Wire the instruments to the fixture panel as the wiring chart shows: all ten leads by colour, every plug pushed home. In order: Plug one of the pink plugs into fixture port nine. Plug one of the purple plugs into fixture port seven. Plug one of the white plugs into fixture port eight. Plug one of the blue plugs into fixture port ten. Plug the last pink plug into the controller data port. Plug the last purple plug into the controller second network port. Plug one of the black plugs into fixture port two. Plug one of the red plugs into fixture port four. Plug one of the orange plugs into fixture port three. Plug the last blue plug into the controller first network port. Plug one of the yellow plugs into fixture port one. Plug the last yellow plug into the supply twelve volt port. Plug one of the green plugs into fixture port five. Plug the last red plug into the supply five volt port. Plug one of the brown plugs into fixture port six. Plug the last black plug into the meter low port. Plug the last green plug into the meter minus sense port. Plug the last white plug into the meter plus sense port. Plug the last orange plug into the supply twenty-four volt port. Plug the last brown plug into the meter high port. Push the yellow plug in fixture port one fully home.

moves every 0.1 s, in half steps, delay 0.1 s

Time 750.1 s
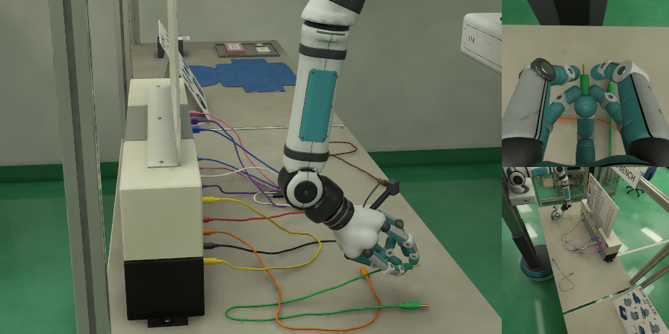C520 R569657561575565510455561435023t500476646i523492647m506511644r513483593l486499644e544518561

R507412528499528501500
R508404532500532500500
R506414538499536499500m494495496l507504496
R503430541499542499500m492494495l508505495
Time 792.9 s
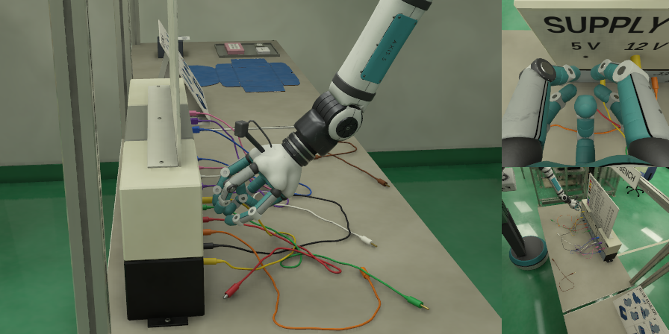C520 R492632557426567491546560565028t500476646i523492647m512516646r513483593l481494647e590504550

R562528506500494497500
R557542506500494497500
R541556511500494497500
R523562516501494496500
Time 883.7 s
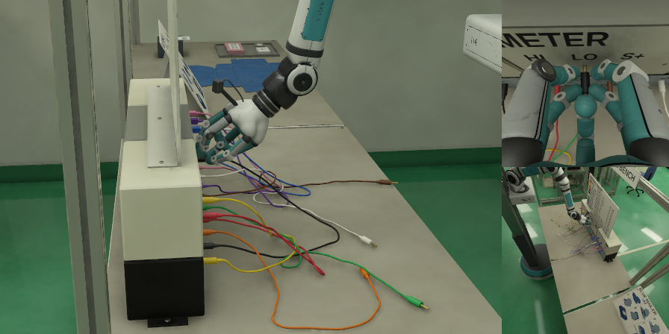C520 R478631629426567493548560564022t500476647i523492647m507509644r513483593l489497644e555493619

hold
hold
hold
Rm504505500l494498500
Rm504506500l493498500
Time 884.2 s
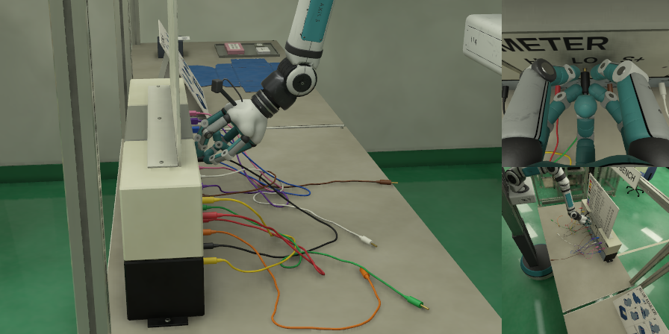C520 R477631629426567493548560564023t500476647i523492647m508510644r513483593l488496644e555493619

Rm504506500l493498500
Rm504506500l493498500
Rm502504502l496498502
Rm501502503l499499503
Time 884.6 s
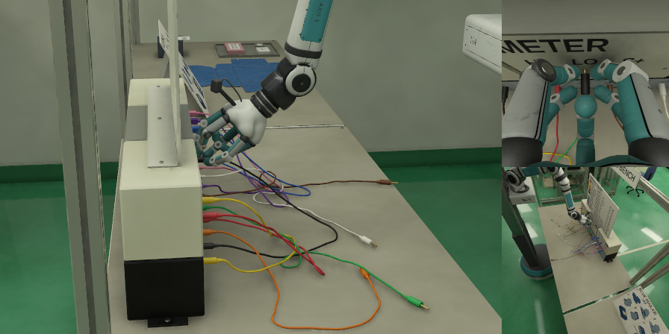C520 R477631629426567493548560564028t500476647i523492647m513517644r513483593l480494644e555494619

Rm499500502
Rm499499501
hold
hold
R507500501500500503500
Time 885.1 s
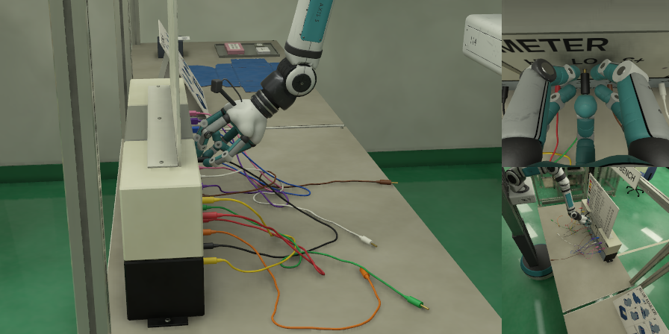C520 R477631629426567493548560564028t500476647i523492647m512517646r513483593l480494646e555494619

R513502501500498503500
R517504502500496503500
R517504502500498506500
hold
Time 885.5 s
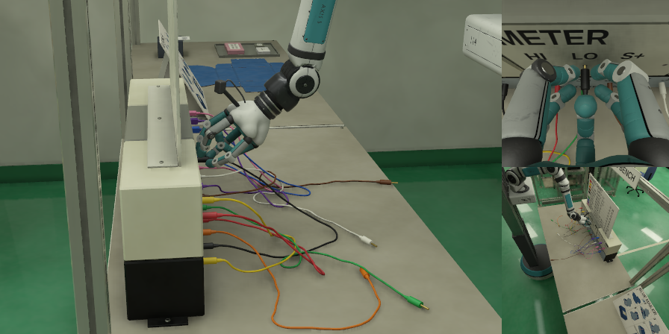C520 R479632630425566492546561565028t500476647i523492647m512517646r513483593l480494646e555494620

hold
hold
hold
Rm496494500l507502500
Rm495493498l509503498
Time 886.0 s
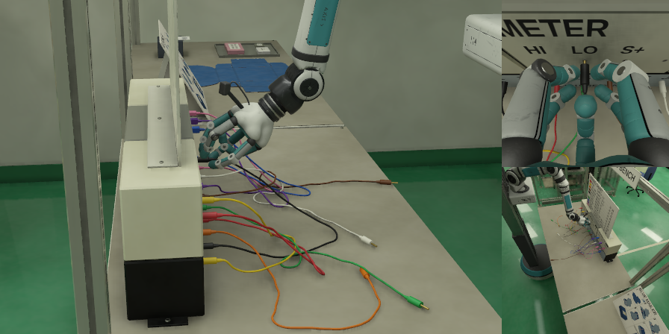C520 R480632630424564492545562565028t500476647i523492647m512517646r513483593l480494647e555495621

Rm494492497l510503497
Rm493491495l511504495
Rm494491496l511504495
Rm494491496l511504495
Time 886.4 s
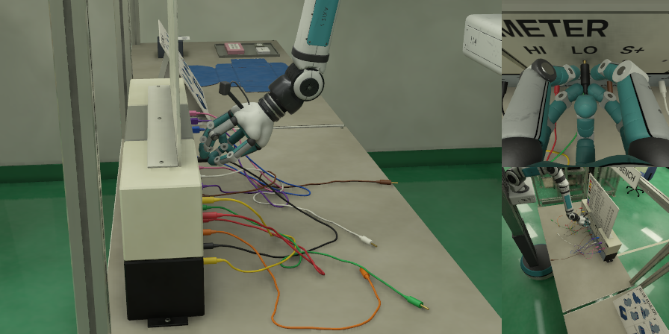C520 R480632630424564492545562565021t500476647i523492647m506508644r513483593l491497644e555495621

Rm493491495l511504494
Rm492491494
Rm492492493l510505493
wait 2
R494496500
